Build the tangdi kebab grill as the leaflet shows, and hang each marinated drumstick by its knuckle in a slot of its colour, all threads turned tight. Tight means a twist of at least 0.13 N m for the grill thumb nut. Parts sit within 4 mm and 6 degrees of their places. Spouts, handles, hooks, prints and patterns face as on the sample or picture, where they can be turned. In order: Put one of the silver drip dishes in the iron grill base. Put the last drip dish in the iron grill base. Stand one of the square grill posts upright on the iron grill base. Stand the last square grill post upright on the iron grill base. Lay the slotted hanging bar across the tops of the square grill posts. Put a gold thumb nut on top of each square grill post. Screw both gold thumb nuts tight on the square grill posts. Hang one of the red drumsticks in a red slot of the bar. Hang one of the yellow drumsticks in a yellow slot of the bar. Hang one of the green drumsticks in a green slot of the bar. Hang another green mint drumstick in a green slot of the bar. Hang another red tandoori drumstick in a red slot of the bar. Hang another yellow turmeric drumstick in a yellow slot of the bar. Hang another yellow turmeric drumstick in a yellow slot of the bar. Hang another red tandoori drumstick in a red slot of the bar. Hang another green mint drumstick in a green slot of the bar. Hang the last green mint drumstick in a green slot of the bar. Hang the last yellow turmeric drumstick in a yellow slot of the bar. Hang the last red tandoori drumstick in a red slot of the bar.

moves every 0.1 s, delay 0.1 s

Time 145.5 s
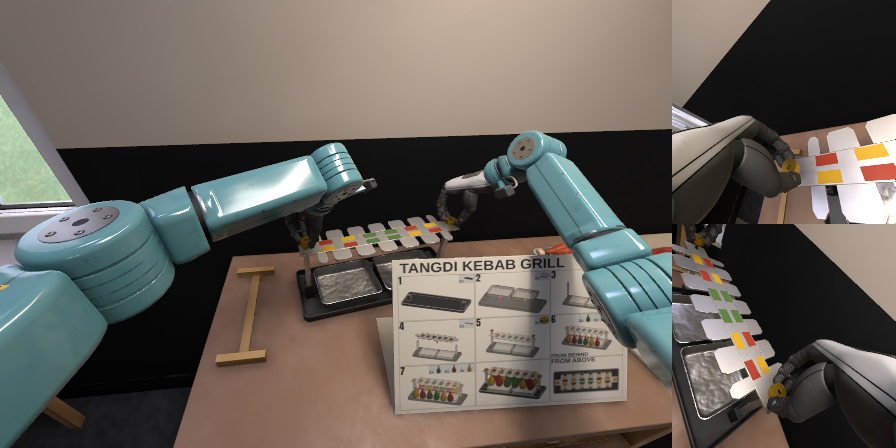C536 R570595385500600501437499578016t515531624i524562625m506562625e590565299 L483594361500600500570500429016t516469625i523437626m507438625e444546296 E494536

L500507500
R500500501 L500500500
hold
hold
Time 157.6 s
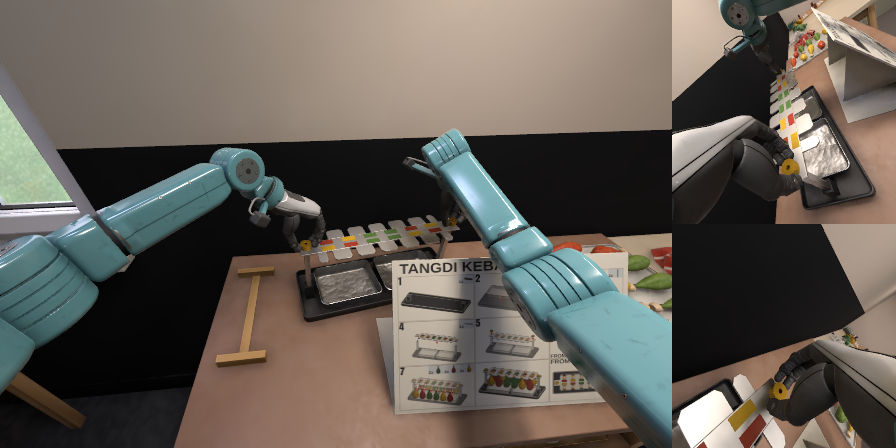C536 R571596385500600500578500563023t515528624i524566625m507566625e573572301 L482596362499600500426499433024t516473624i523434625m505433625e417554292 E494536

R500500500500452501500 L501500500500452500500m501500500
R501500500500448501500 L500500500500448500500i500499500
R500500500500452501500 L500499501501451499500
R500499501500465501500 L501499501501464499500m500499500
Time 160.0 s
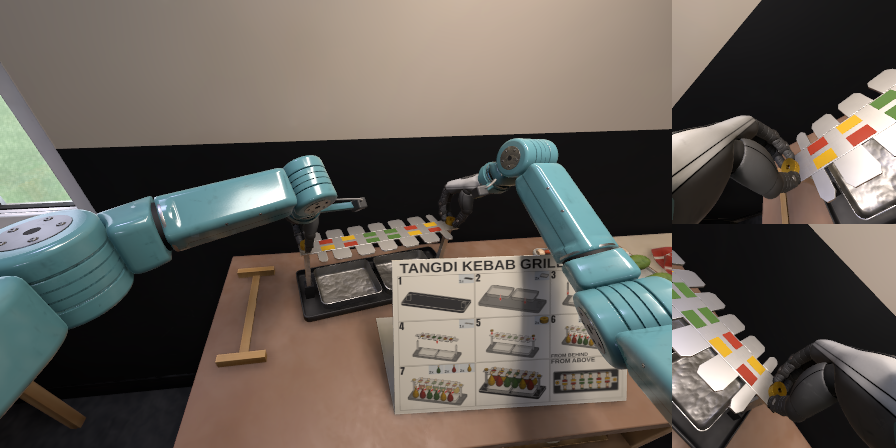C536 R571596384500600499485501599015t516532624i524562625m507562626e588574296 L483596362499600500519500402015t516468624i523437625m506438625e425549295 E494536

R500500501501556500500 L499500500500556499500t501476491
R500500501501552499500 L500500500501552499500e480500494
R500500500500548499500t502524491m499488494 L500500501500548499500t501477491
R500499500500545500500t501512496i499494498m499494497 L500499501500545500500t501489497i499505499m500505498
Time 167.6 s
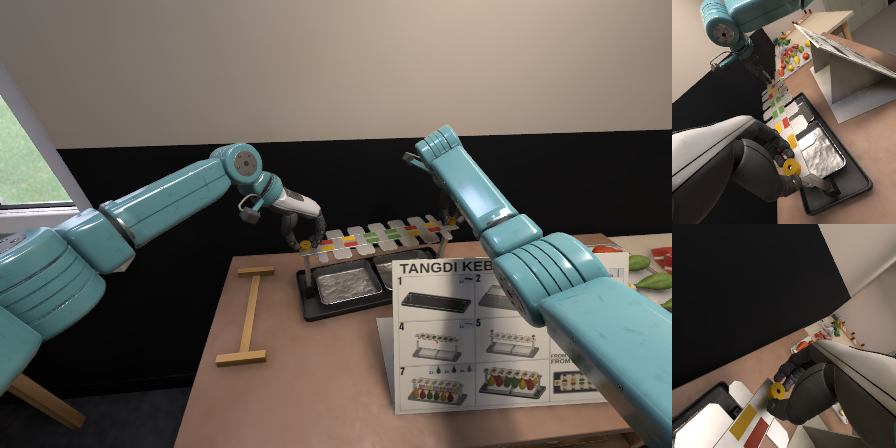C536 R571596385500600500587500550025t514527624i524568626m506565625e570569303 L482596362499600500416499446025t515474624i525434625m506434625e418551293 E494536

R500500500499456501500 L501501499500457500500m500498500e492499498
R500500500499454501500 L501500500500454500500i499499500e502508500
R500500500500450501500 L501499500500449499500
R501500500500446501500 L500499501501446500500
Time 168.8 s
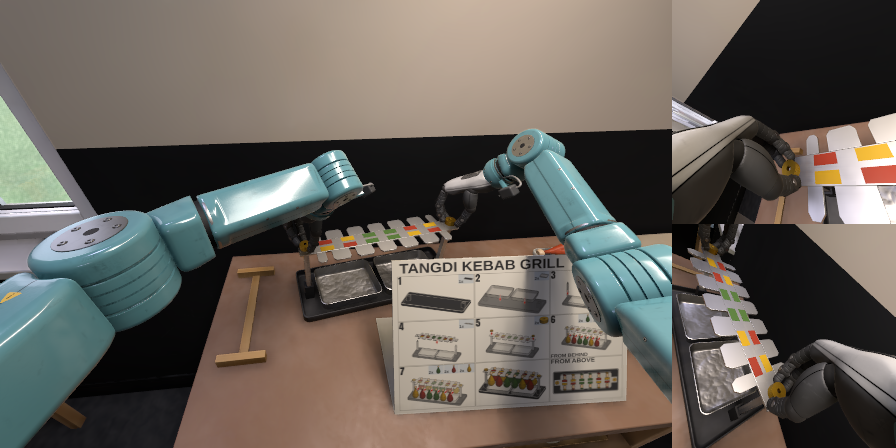C536 R571596385500600500430500571019t516528625i524563625m506561626e587563301 L482596362500600500573500432021t514474624i524438625m506438625e445549296 E494536

Rt502523492i498492497m500493496 Lt501491498i499504499m500502499
Rt502527490i498488496m500489495 Lt502484496i499508498m500504498
Rt502524491 Lt502486497i499507498m500503498
Rt501524491i498487496m499488495 Lt502486496i499507498m500505497
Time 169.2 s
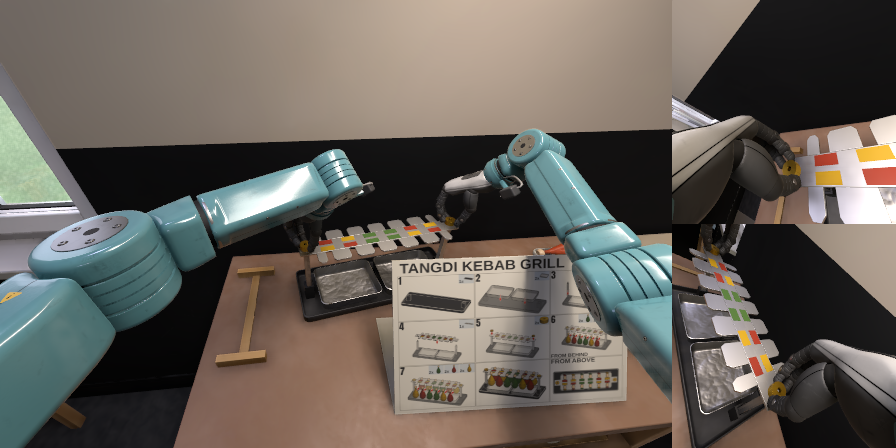C536 R571596385500600500430500571015t516532624i524563625m507562625e586562301 L482596362500600500573500432017t515471624i524439625m506438625e445549296 E494536

R500500500500506500500 L500500500500506500500t502484495i499509497m500507496e493496501
R500500500500524500500 L500500500500523500500t502483495m500508497
R501500499500541500500 L499500500500540500500i498510497
R500500499500550499500 L499500500500550500500t501482495m499509497
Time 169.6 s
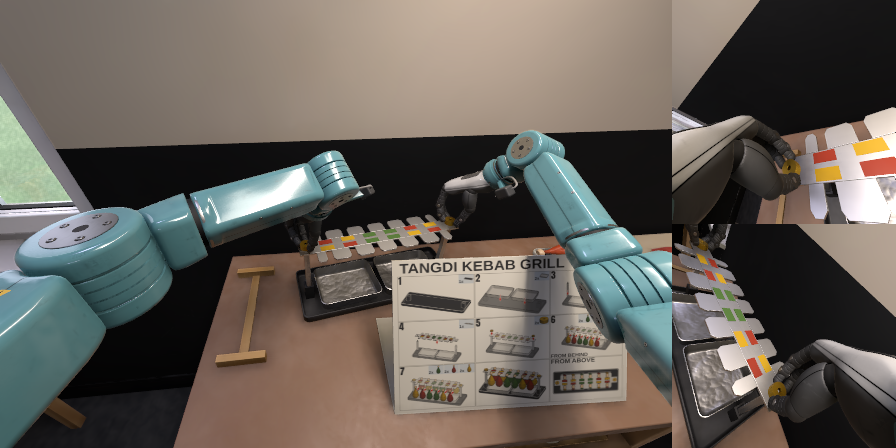C536 R571596385500600500447500585015t515532624i524563625m506562625e590569297 L482596362500600500557500418016t515470624i524439625m506439625e435548296 E494536

R499500500500554500500 L500500500500555500500t501479493i498511496m499510496e451501493
R499500501500557500500 L500500500499557500500t502477492i498513496
R500500501500557500500 L500500500499556500500t502476491i498513495m500511495
R500500500501553500500 L500500500500553499500e478502494
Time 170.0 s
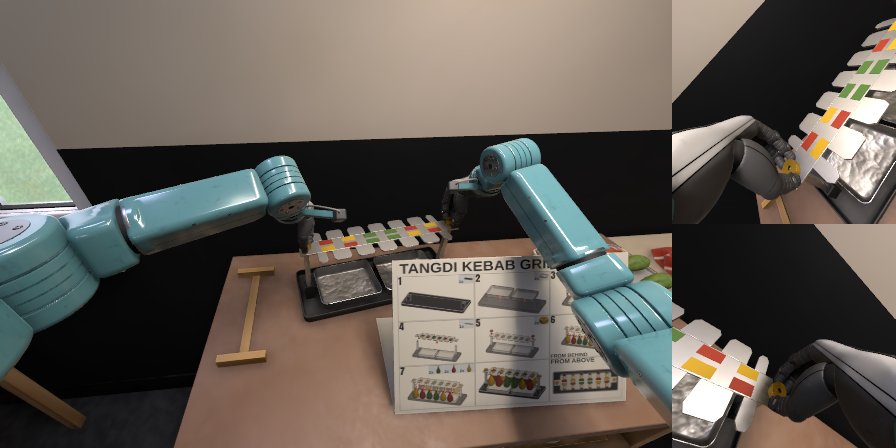C536 R571596385500600499522501598015t515532624i524562625m506562625e585574297 L482596362499600499483499401015t515470624i524440625m506439625e419549293 E494536

R500500500501549499500 L500500500500549499500
R500499500500545499500t502514496i499493498m500493497 L499500501500545499500t501486496i498507498m500506498
R500499500499543500500t500501500i500499500m500499500 L500500501500542499500t500499500i500501500m500501500
R500499500500541500500t500499500i500501500m500501500 L500500501500541500500t500501500i500499500m500499500
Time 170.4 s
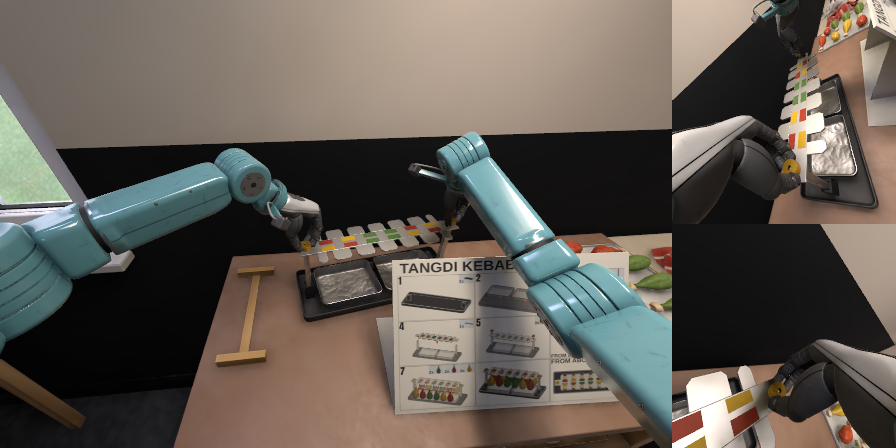C536 R571596385499600500583501555016t515531624i524563625m506562625e571568303 L482596362500600499420500440016t516470624i524439626m506439625e418551293 E494536

R500500500500532499500t500499500i500502500m500502500 L500500500500533500500t500501500i500499500m499498500
R500500500500519499500t500499500i500503500m500502500 L500500499500520499500t500501500i500498500
R500500500500498500500t500498500i500503500m500503500 L500500500501499500500t499502500i500498500m500497500
R500500500500477500500t501497500i500504500m500504500 L500501500501478501500t499504500i500496500m500497500
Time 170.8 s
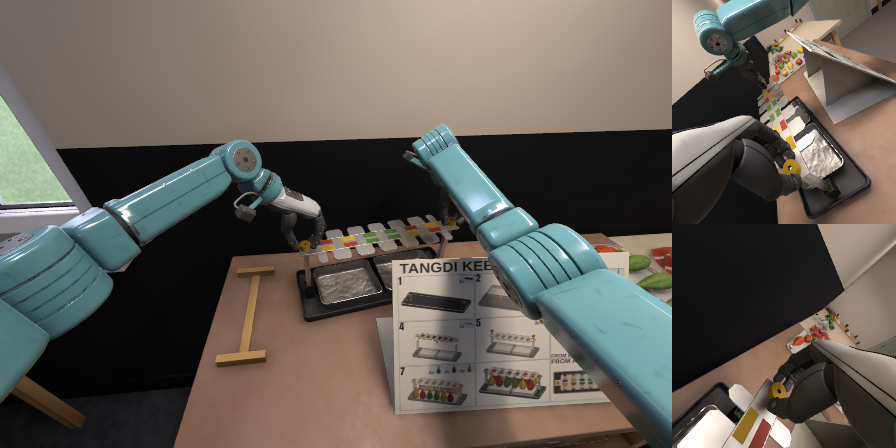C536 R571596385500600500596500528021t514529625i524565625m506564625e562561306 L482596362501600499406500467020t516472624i525437626m506437625e424552294 E494536

R501501499500464500500i500502500 L500501500500464501500t500503500i500497500e473492494
R500500499500459500500 L500500499500459500500t500501500i500497500m500498500
R500500500500457501500e538518484 L500499499500457500500m500498500e489496497
R500500501500455501500 L501500500500455499500i499499500e501509499
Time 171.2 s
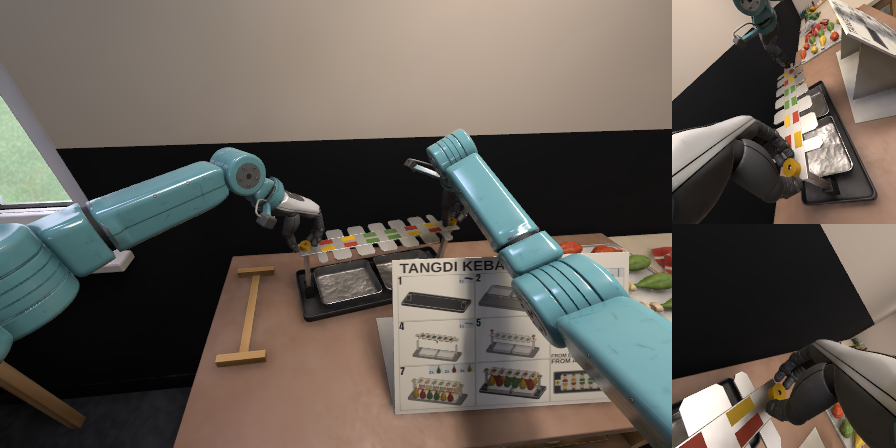C536 R571596385500600500570500571026t515526625i524568625m506568625e577572300 L482596361499600500433499426026t515475624i525433626m506434625e416550292 E494536

R501501500499451501500 L501500501500450499500
R500501500499447501500 L501500501500446500500
R500500500500444501500 L500499501501443500500m501499500
R500500500500443501500t500504500i500497500m501497500 L500499500500443500500t500497500i500504500m501503500
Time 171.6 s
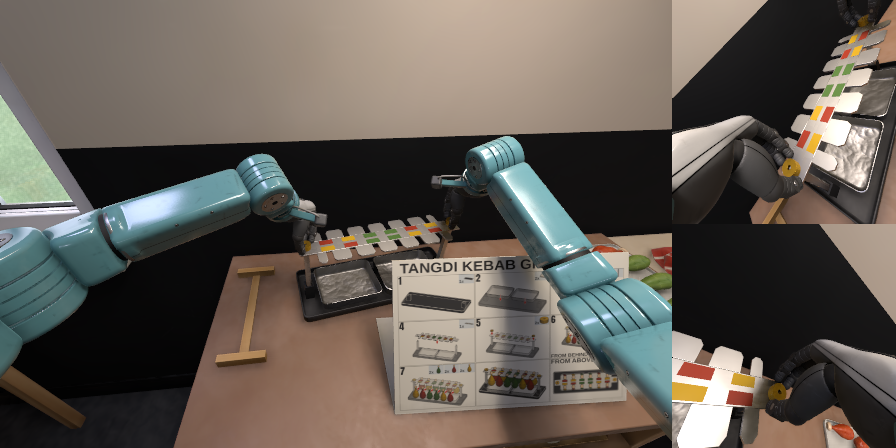C536 R570596385501600499506501600027t515526625i524568625m506568625e589573296 L482596362500600499499499400027t515475624i524433626m506433625e424551294 E494536

R501499501500447502500t500507500i500495500m501495500 L500500500500446501500t500495500i500506500m500505500
R501499501500451502500i500495500m500495500 L500500500500450501500t500495500i500506500m500505500e553491503
R500500501500463501500t500506500i500495500m500495500 L500500499500463501500t500498500i500506500m500505500
R499500500501481500500t500502499i499499499m500499499 L500500499500481501500i500502500m500501500e523491500
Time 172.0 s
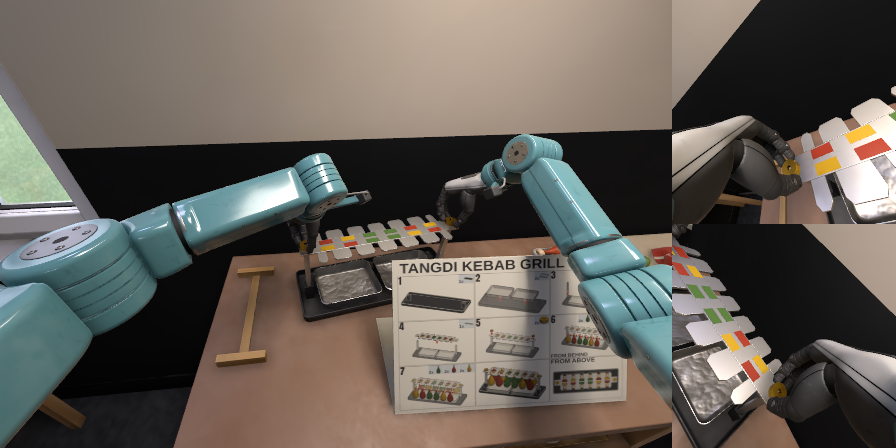C536 R571596385500600499437501578019t515530625i524564626m507564626e587563300 L482596362500600500566500425020t515472625i524437626m506436626e443549296 E494536

Rt501512496i499495498m500495497 Lt501489497i499505498m500504498
Rt502521492i498491497m499491496 Lt503478493i498509496m499508496
R501500500500500500500t502527490i498487496m499487495 L500500500t504473490i498512495m499511495
Rt502525490 Lm499511495
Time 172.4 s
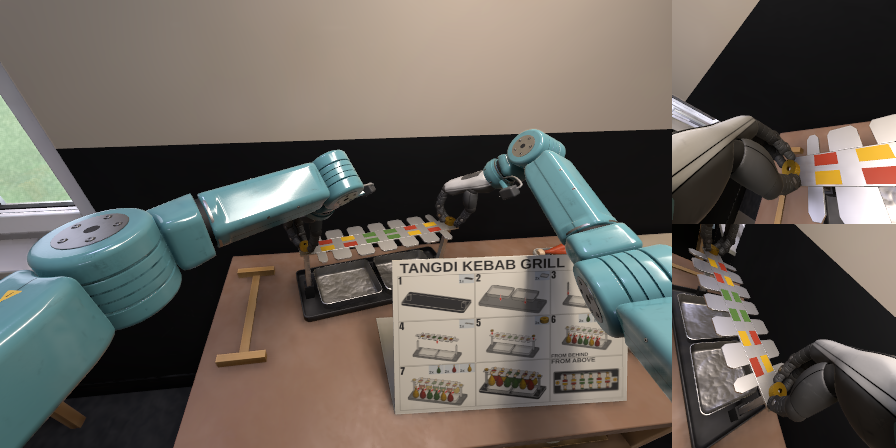C536 R571596385500600500430500572016t516533624i524563625m506564625e587563300 L482596361500600500573500432016t515470624i524439625m506438625e445548296 E494536

Li498513495m500512495
Lt503476491
hold
R500500500 L500500500
